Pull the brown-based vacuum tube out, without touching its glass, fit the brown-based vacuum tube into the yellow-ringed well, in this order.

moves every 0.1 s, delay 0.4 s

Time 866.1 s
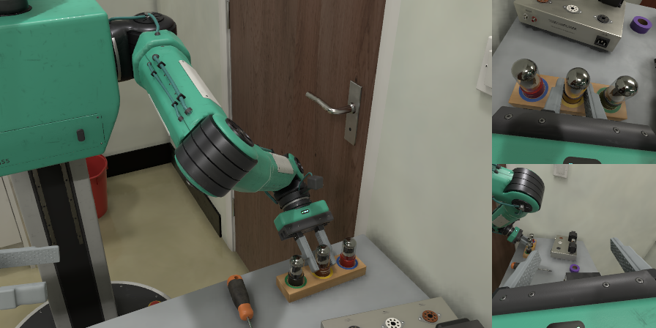C532 R444606361597507523524464410110e322656383 L539683442535557425409501458030e489598414

L500502500503500501500
L500502500
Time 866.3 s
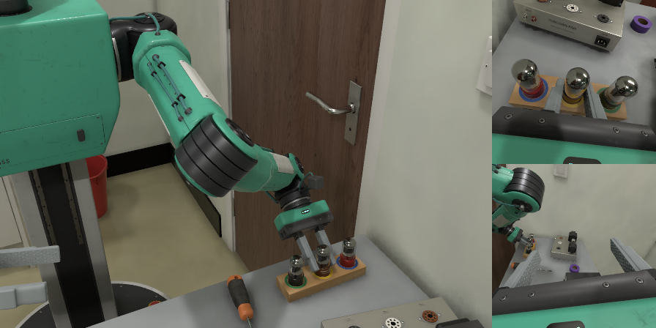C532 R444606361597507523524464410110e322656383 L539684442534557426409500458030e489598414

hold
hold
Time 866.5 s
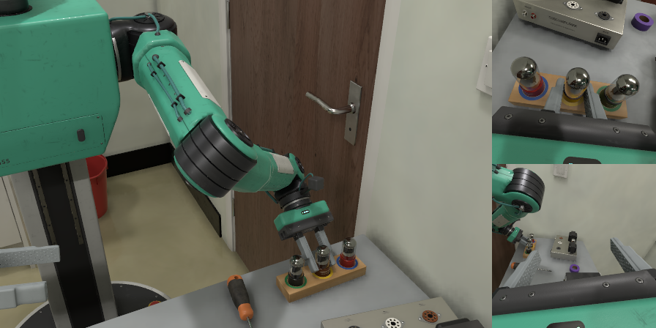C532 R444605361597507523524464410110e322656383 L539684442534559427409501458030e489598414

L500502500500500500516
hold
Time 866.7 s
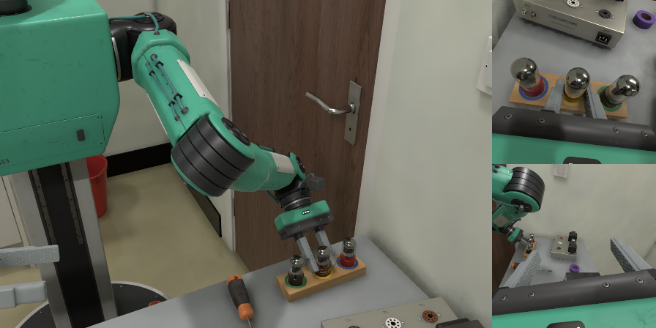C532 R444605361597507523524464410110e322656383 L539684442534560428409501458030e488597414

hold
hold
L498496504
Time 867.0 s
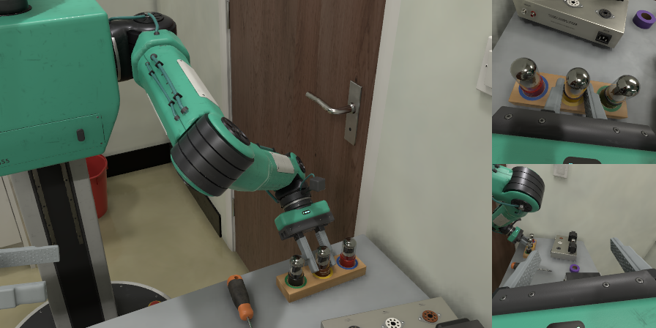C532 R444606361597507523524464410110e322656383 L539684442533560428409501458030e488597414

L496490509
L493482516
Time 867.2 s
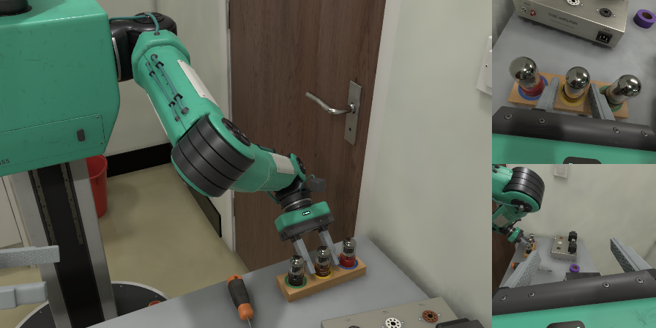C532 R444606361597507523524464410110e322656383 L539685442533561428409500458046e488598414

L489473524
L488464525502502501500
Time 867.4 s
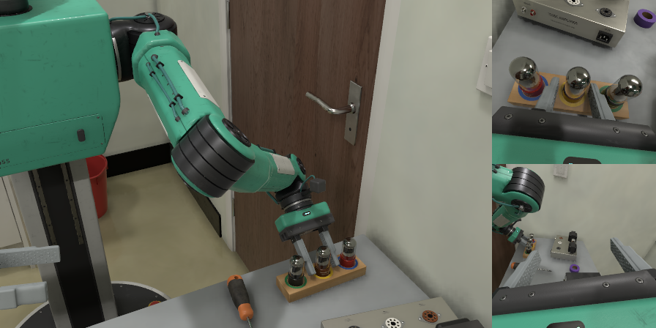C532 R444606361597507523524464410110e322656383 L539685442533561428409501458046e488598414

L490457518507506503500
L493453511510509505500e489468494
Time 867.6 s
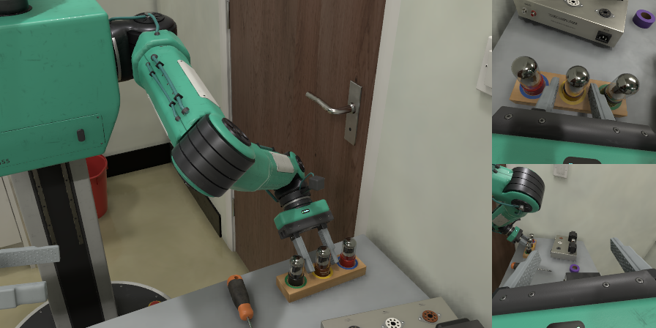C532 R444606361597507523524464410110e322656383 L538683443533561428409501458046e488597414

L493456509513511506500e492454498
L494465509512511506524e497451501
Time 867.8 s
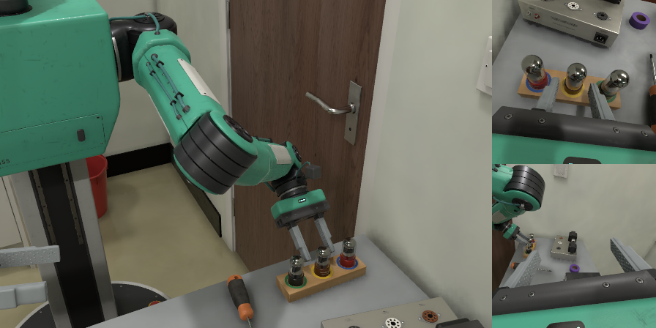C532 R444606361597507523524464410110e322656383 L536678448534561428409501458046e489596414

L496475507509509505500e498459503
L498484504506505503500e498471504
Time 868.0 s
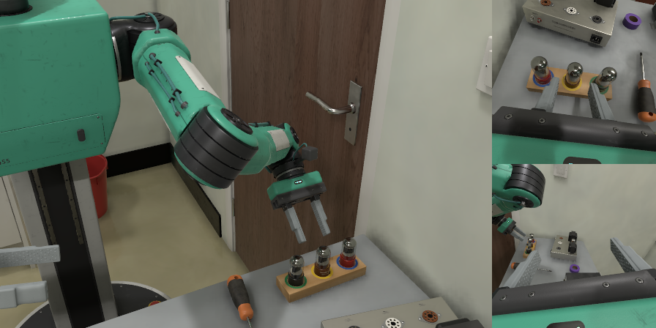C532 R444605361597507523524464410110e322656383 L534669452530564429408501462046e488593413

Le497486501
L499498501
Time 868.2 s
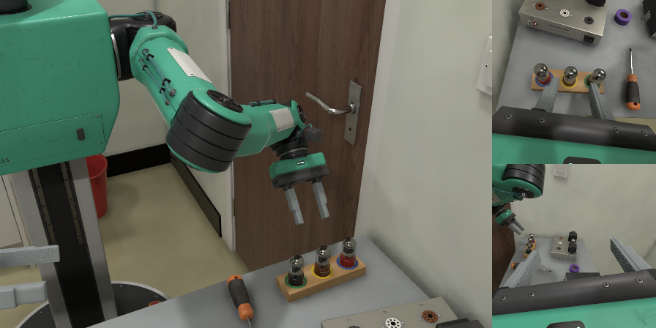C532 R444606361597507523523464410110e322656383 L533660454522572434405500469046e486584413

hold
hold
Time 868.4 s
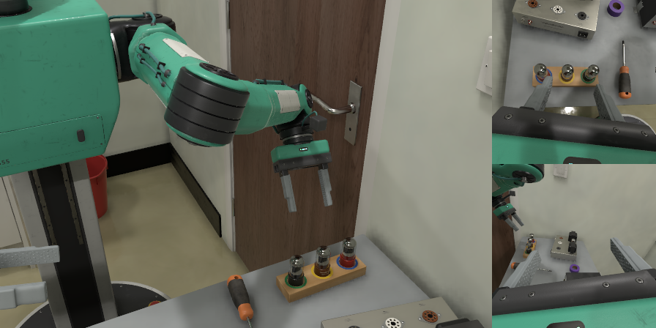C532 R444605361597507523524464410110e322656383 L532654455515577438403498475070e486575413

hold
hold
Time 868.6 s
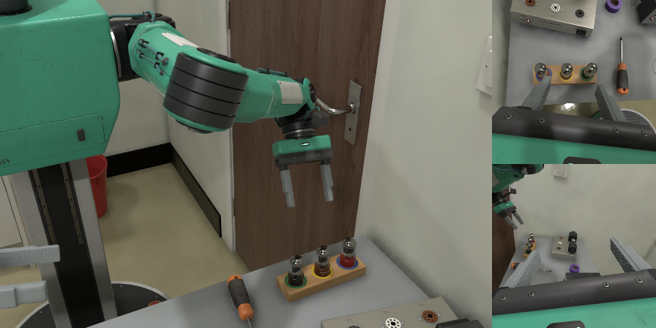C532 R444605361597507523524464410110e322656383 L532653455513579440403498476070e486571414

hold
hold
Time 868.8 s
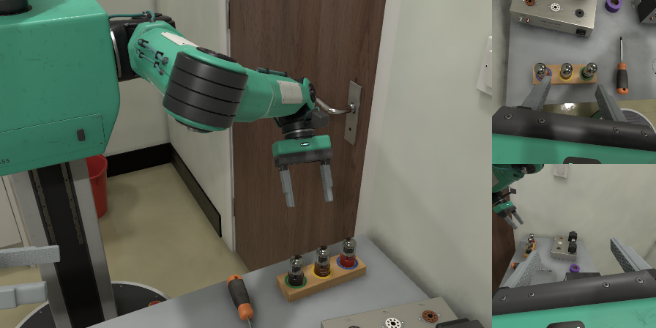C532 R444606361597507523524464410110e322656383 L532653455513579440403498476070e486571414

hold
hold
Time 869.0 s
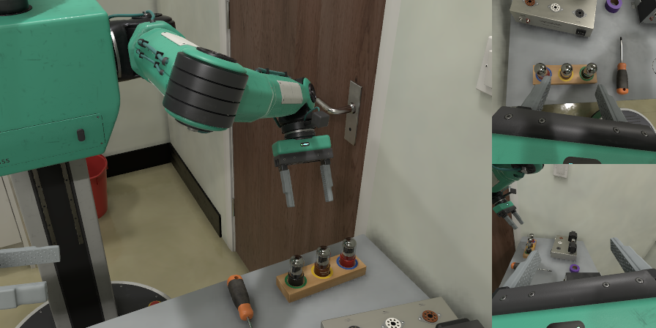C532 R444606361597507523524464410110e322656383 L532653455513579440403498476070e486571414

hold
hold
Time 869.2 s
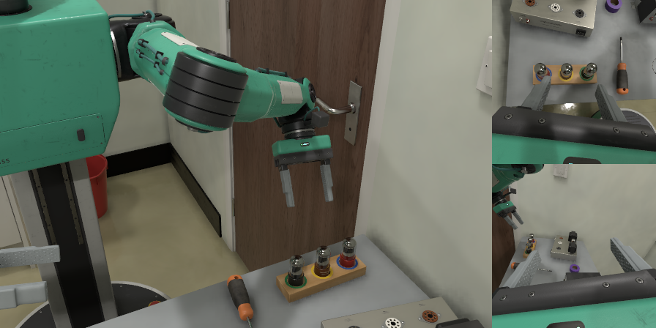C532 R444606361597507523524464410110e322656383 L532653455513579440403498476070e486571414

hold
hold
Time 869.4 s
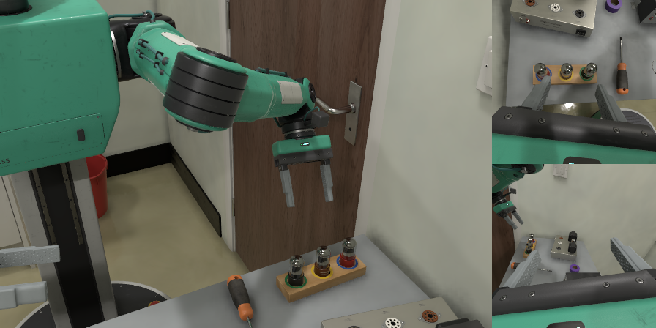C532 R444606361597507523524464410110e322656383 L532653455513579440403498476070e486571414

done
